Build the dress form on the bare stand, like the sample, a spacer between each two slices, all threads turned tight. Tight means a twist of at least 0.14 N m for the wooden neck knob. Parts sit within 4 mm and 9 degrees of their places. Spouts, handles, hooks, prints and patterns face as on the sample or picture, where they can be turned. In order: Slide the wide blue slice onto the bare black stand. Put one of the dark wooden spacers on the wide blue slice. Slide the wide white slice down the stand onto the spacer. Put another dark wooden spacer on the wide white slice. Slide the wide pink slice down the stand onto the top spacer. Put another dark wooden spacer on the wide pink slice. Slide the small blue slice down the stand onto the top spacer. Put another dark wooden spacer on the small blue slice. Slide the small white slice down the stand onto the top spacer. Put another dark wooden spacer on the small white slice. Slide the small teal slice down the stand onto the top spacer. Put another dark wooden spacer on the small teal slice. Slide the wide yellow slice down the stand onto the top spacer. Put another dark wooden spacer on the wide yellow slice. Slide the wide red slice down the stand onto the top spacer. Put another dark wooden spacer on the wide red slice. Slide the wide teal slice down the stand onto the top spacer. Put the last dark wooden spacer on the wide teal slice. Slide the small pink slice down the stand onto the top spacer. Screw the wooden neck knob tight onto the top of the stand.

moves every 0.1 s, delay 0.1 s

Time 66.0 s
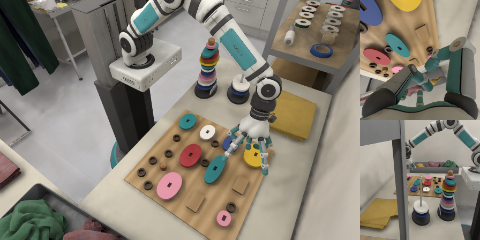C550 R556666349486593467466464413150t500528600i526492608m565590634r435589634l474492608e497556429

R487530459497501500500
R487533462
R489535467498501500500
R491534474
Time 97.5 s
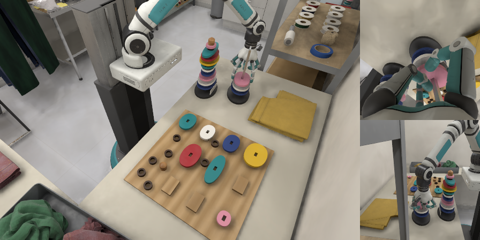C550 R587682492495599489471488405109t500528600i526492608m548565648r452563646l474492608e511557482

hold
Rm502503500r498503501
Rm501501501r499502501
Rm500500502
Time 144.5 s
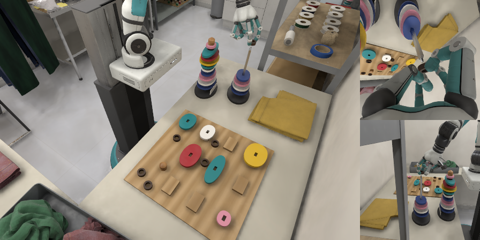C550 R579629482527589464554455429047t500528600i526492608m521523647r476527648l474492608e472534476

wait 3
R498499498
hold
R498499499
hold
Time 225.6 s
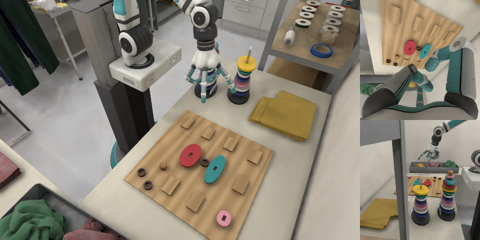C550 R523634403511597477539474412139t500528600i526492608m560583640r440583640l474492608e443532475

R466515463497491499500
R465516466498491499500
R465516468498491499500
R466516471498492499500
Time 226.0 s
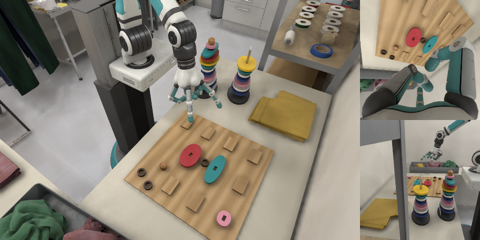C550 R508641387516596476551471419139t500528600i526492608m560583640r440583640l474492608e447531474

R466516475498492499500
R466517478498492499500
R466517479498493499500
R467517480498493500500
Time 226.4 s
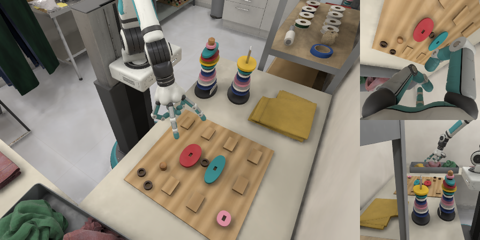C550 R493649376521595476560468427139t500528600i526492608m560583640r440583640l474492608e450531469

R467517482498493500500
R466519484498493499500
R465520485498492499500
R465523486498492499500
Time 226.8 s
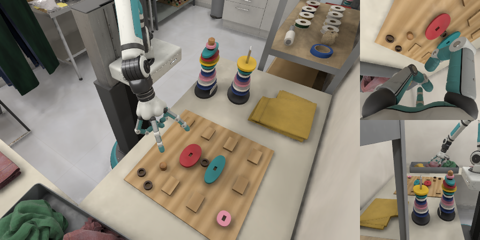C550 R478657367525594476567465434139t500528600i526492608m560583640r440583640l474492608e452532459

R465526486498492499500
R464529487499492499500
R464533489499493499500
R468538490498494500500
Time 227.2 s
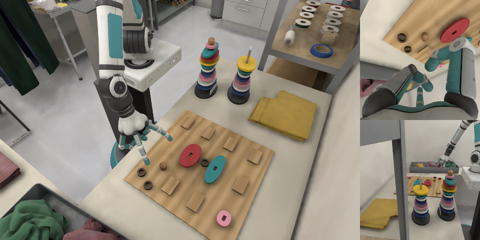C550 R462668361530593478574462444139t500528600i526492608m560583640r440583640l474492608e448535444

R473541493499495500500
R481538496499497500500
R489533498
R495524500
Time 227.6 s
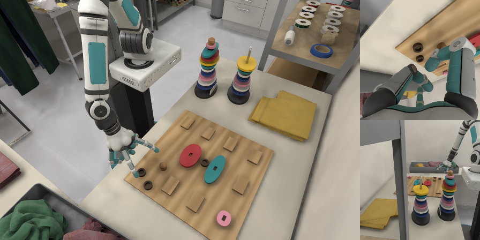C550 R450686358533592479577461450139t500528600i526492608m560583640r440583640l474492608e441543426

R498515500
R500507501
R501502501500499500500
hold
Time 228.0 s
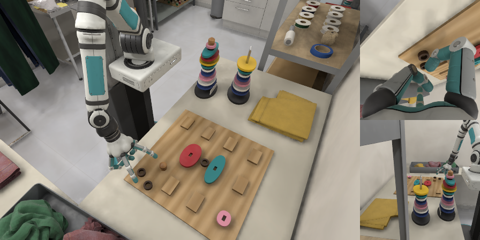C550 R449694358533592479577461450139t500528600i526492608m560583640r440583640l474492608e439547420

hold
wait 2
R501499501
hold
R501499501
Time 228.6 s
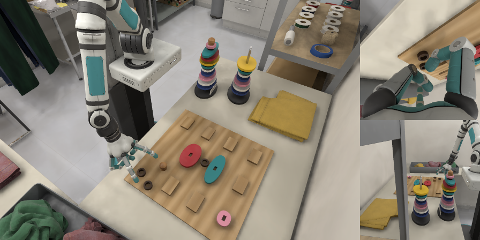C550 R449694358533592479578461451139t500528600i526492608m560583640r440583640l474492608e439547420

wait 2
Rm496494504r504494504
Rm492489506r508490506
Rm490486507r510486507
Rm490486507r510486507
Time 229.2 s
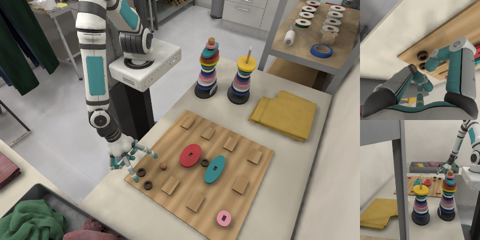C550 R449694358533592479578461451133t500528600i526492608m557579643r443579643l474492608e439547420

Rm490486505r510486505
Rm489486504r510486504
hold
Rm494491501r506491501
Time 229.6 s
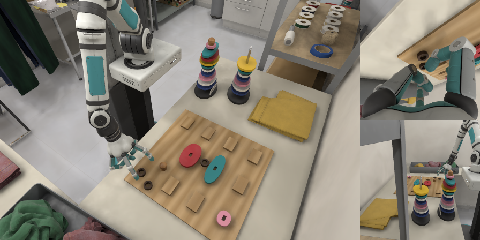C550 R449694358533592479578461451105t500528600i526492608m545562650r455562650l474492608e439547420

Rm495493500r505493500
Rm496494500r504494500
Rm496495499r504495499
Rm497495499r504495499
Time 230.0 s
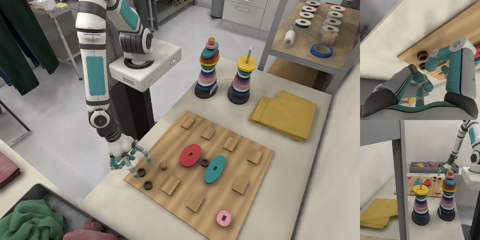C550 R449694358533592479578461451088t500528600i526492608m538552650r462552651l474492608e439547420

R500500501m497496499r504496499
R500505501m497496498r504495499
R500511501m497496498r503496498
R500517500m497496498r503496498
R500520500m497496498r503496498
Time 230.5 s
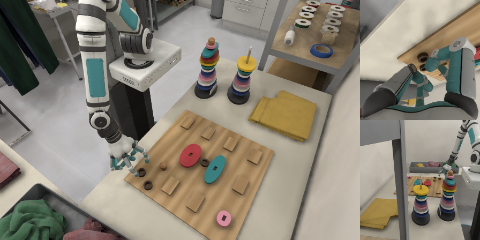C550 R449696358533592479578461451078t500528600i526492608m533545648r467546649l474492608e439549418

R500518501
R500514501r501498499
R500510501
R500507501
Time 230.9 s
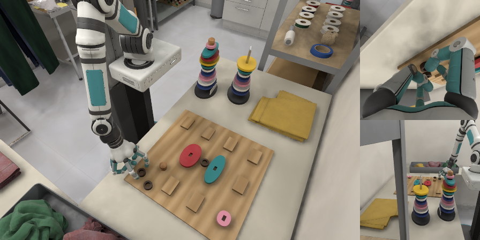C550 R449704358533592479578461451072t500528600i526492608m530542647r470542647l474492608e437554412

hold
R500500501
hold
hold
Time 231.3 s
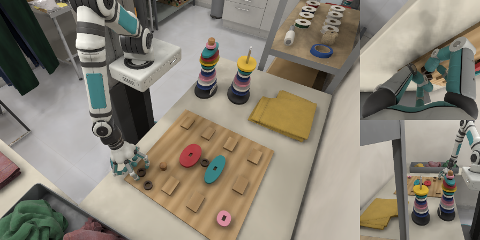C550 R449706358533592479578461451071t500528600i526492608m530542646r470541647l474492608e437555410

Rm495492501r506492501
hold
Rm494492501r506492501
Rm493492500r506491500
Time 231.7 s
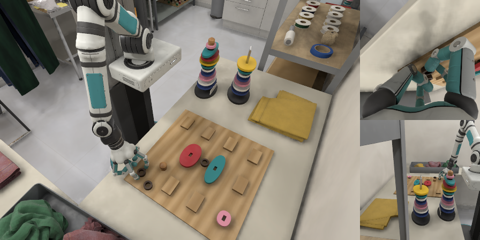C550 R449706358533592479578461451064t500528600i526492608m527537647r473537647l474492608e437555410

Rm493491499r507491499
Rm493491499r507490499
R500501501m492491499r507491498
Rm491493498r507493498
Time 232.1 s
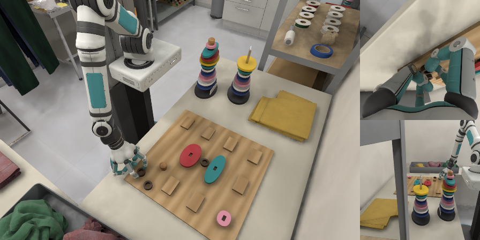C550 R450706358533592479578460451054t500528600i526492608m524530648r476531648l474492608e437555410

hold
Rm492494498r507496498
hold
Rr507497499
R500501501
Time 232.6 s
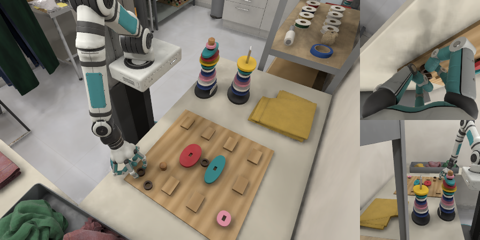C550 R450706358534592479577460451052t500528600i526492608m523529648r477529648l474492608e437555411

R500496501m491494498
R500490501
R500481501
R503475502
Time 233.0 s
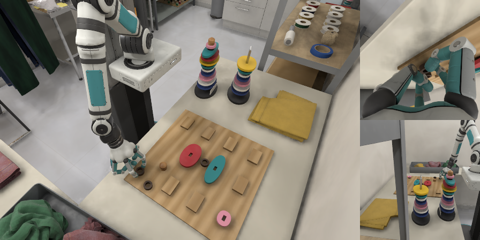C550 R449703358533592479578461451049t500528600i526492608m522525648r476527648l474492608e438553412

R513468505
R524462509
R533463513
R538466515
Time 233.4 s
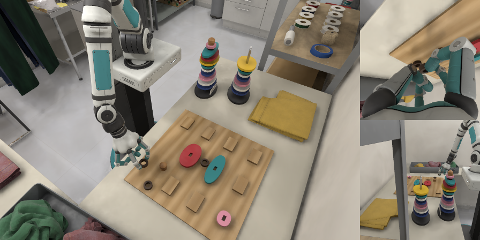C550 R457688360533592479578461451049t500528600i526492608m522525648r476527649l474492608e443544423

R541469516
R542472517
R543474519500500499500
R544475520
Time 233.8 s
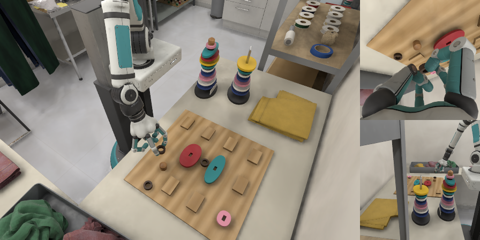C550 R475675367532592479578461451049t500528600i526492608m522525648r476527649l474492608e451536440

R543476520
R543476521500500499500
R543477522
R542477523
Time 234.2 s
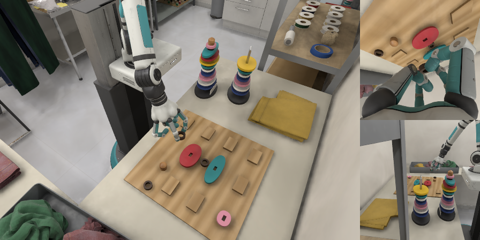C550 R495664377533592478577461451049t500528600i526492608m522525648r476527649l474492608e454532455

R542477524500500498500
R541477525
R540477526
R540477527
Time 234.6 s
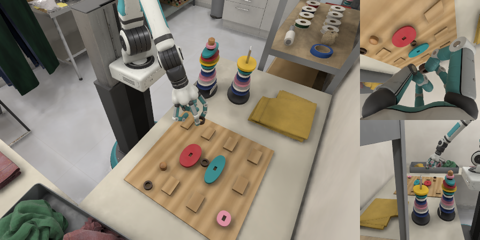C550 R514654387534591477577459451049t500528600i526492608m522525648r476527649l474492608e452531466

R539477529
R537477531500500499500
R535476532500500498500
R534476533
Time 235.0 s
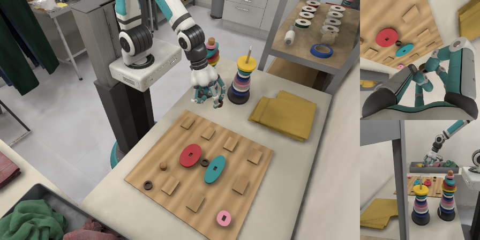C550 R531644401534591477577459451049t500528600i526492608m522525648r476527649l474492608e448531472

R532476534
R531477536
R530477538500500499500
R528477539
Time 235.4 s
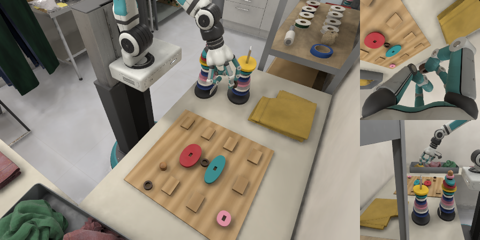C550 R546634417535591476576458451049t500528600i526492608m522525648r476527649l474492608e444531473

R526478540
R525479540501499499500
R524480542
R523480543500500499500
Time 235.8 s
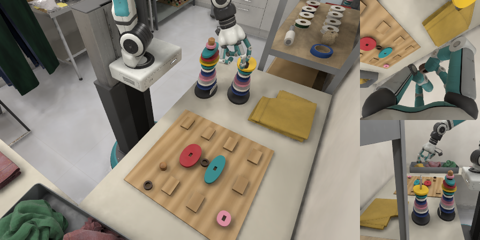C550 R558624435536590476576457452049t500528600i526492608m522525648r476527649l474492608e443531471

R522481544
R521484545
R520489547
R519493548501499499500
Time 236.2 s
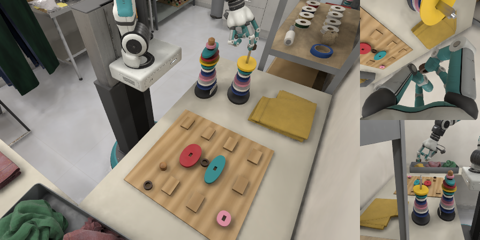C550 R568617455536590475576456452049t500528600i526492608m522525648r476527649l474492608e447531470

R518502547
R516511544500500499500
R511520534
R506526522
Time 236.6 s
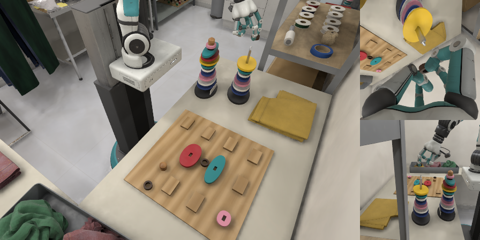C550 R576620476537590475576456452049t500528600i526492608m522525648r476527649l474492608e457531471

R502523510
R500515502
R499507499
R498502499
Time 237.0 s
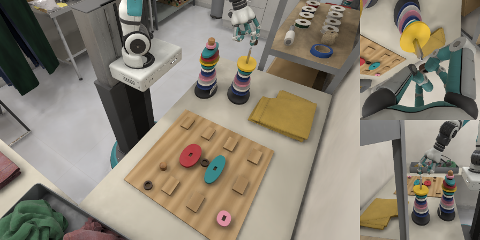C550 R578628480537590475576456452049t500528600i526492608m522525648r476527649l474492608e463532473

hold
hold
hold
hold
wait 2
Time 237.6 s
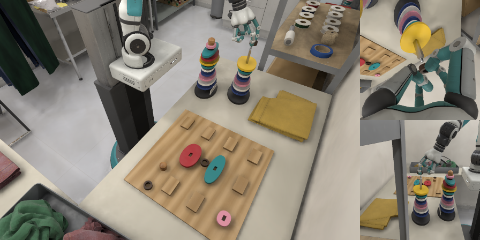C550 R578629480537590476576456452049t500528600i526492608m522525648r476527649l474492608e463532473

hold
R498499499
hold
R498499499
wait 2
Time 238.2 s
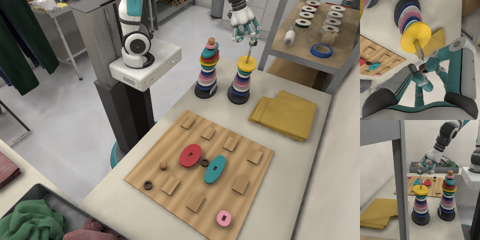C550 R577629480537590476576456452049t500528600i526492608m522525648r476527649l474492608e463532473

R498501500502500500500
R497503500503500501500
R496506500
R497508500501500501500
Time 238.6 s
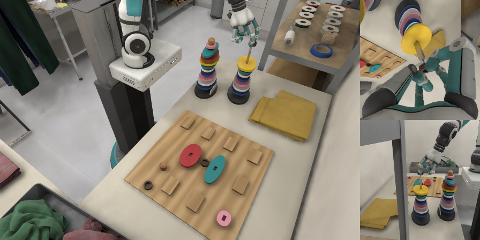C550 R577630480536590478576457451049t500528600i526492608m522525648r476527649l474492608e463532473

R498509500
R499509499
R499509499
R499509499
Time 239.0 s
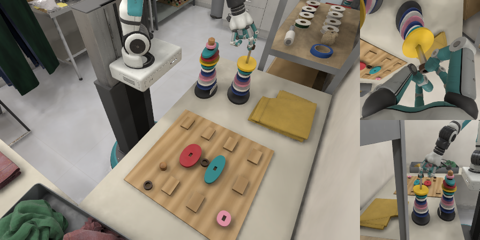C550 R577634480536591479576458450049t500528600i526492608m522525648r476527649l474492608e465532473

R499511499
R499515499
R498523499
R498529500
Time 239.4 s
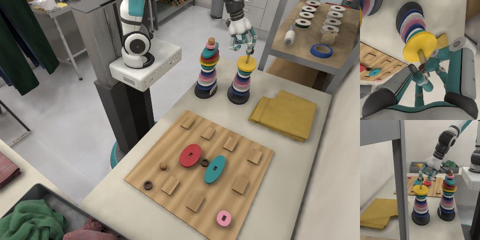C550 R577641480536591479576458450049t500528600i526492608m522525648r476527649l474492608e467533473

R499526500
R499521500
R499514499
R499508499
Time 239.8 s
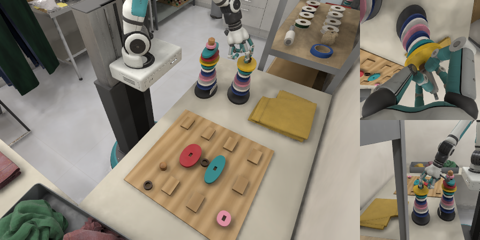C550 R577652480536591478576458450049t500528600i526492608m522525648r476527649l474492608e473534475

R498504499
hold
hold
Rm507510501r491512502
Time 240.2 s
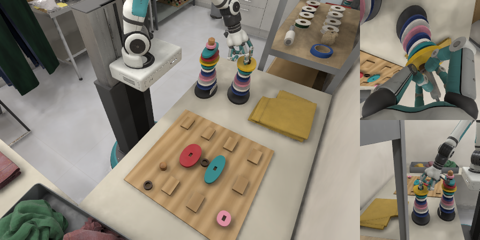C550 R576654480536591479576458450049t500528600i526492608m522525648r476527649l474492608e475535475

Rm510514503r490514502
Rm510514503r490514502
Rm510514502r490515501
Rm509515500r491515500
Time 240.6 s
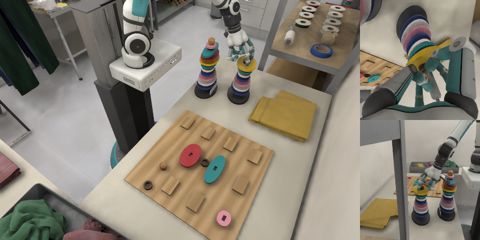C550 R576654480536591479576458450070t500528600i526492608m531537651r467540651l474492608e475535475

Rm509516500r491516499
Rm509516499r491516498
Rm509515497r491515497
Rm510515496r492513497
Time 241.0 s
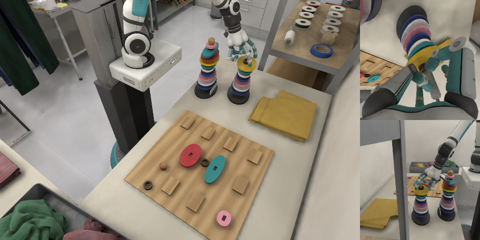C550 R576654480536591479576458450098t500528600i526492608m541555651r456559650l474492608e475535475

Rm508512497r494510497
Rm506509498
Rm504505499
R499498500m502503499
R498493500
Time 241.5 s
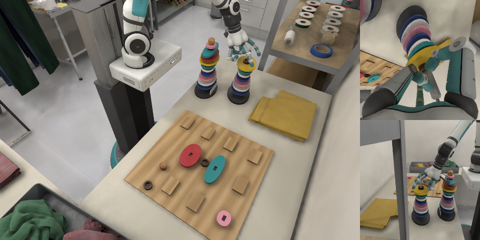C550 R576654480536591479576458450118t500528600i526492608m551570647r449570647l474492608e475535475

R496487501
R493479500
R491472496500502500500
R486465488501506501500
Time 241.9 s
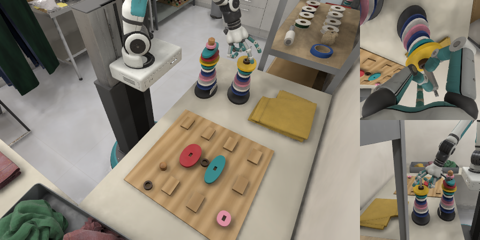C550 R575648480536591479576458450119t500528600i526492608m552571647r449571647l474492608e471534474

R482462479502510502500
R479466471502514502500
R478474467502517503500
R478482464502518503500
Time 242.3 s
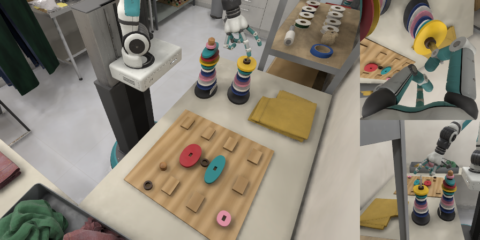C550 R568633472531592476569461439120t500528600i526492608m552571647r449571647l474492608e458531471

R478488462502518503500
R477493461503519503500
R478498460503519503500
R479502460502518502500
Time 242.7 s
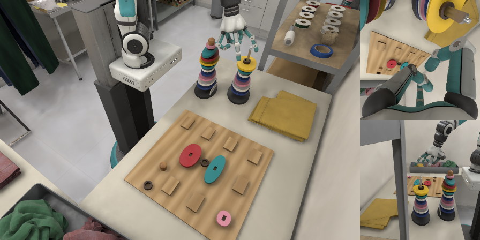C550 R558628456520594473551467420120t500528600i526492608m552571647r449571647l474492608e451531470

R479506460502518502500
R479509461503518502500
R479512461504518502500
R480515461503518501500
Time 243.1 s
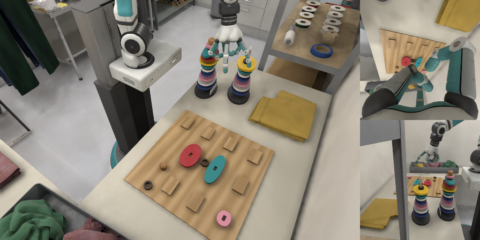C550 R548630438509596474527472408120t500528600i526492608m552571647r449571647l474492608e450531470

R481517462503518501500
R482519464503518501500
R482521464503518500500
R482523465503517500500
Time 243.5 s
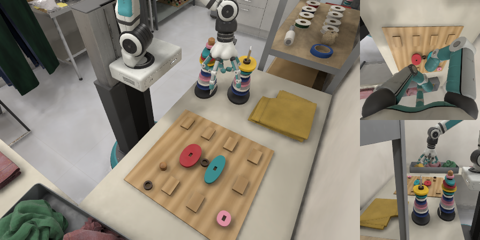C550 R540638422501598478501478402120t500528600i526492608m552571647r449571647l474492608e454531468

R483524465503517500500
R483526466503518499500
R484528468503518499500
R485529469503518499500
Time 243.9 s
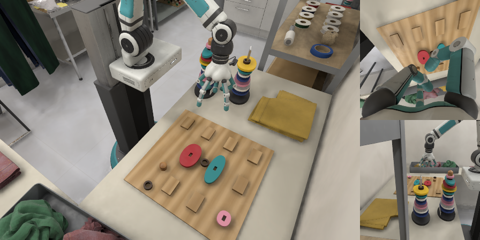C550 R532649406496599484474484405120t500528600i526492608m552571647r449571647l474492608e462532462

R485530470503518498500
R485532472503518498500
R487535474503517498500
R488539476502516498500
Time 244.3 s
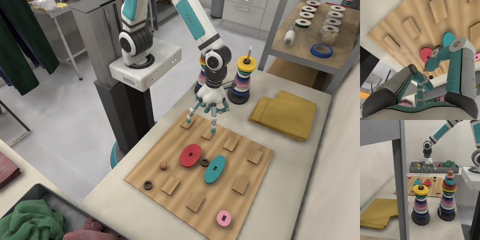C550 R526663393495600492448490415120t500528600i526492608m552571647r449571647l474492608e471536451

R489542479502515498500
R492539485501511499500
R494534490500506499500
R496525496
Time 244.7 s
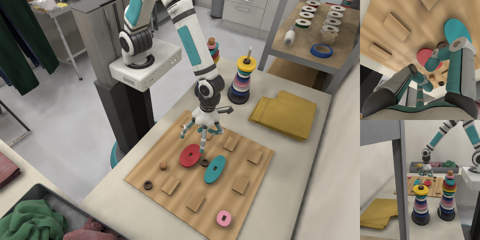C550 R522682384496600496431494428120t500528600i526492608m552571647r449571647l474492608e479543437

R498516499
R499507500
hold
R499499500500501500500
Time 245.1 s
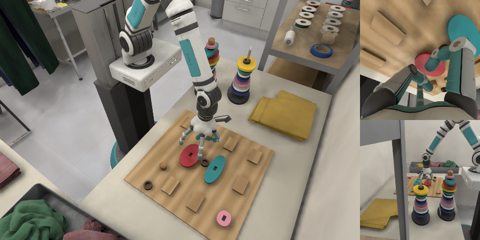C550 R521690383496600496429495429120t500528600i526492608m552571647r449571647l474492608e483546432

hold
hold
hold
hold
hold
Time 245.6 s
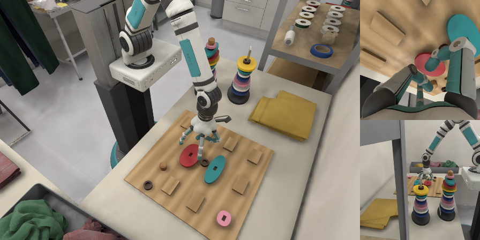C550 R521690383496600496429495430120t500528600i526492608m552571647r449571647l474492608e483546432

hold
R499499501
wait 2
R500500501
hold
R499500500
R499504500
